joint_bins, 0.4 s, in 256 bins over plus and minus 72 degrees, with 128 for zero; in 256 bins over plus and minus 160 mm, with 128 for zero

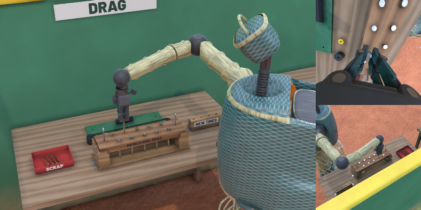R joints 102 50 75 106 -84 -82 17, 727 -228 986, 0 0 -100, -62 78 0, 13. Torso joints 669. Camera 27 1431 2116, 25 -82 -51, -96 -29 0

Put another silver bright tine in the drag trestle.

121 127 125 127 121 135 129 1 128
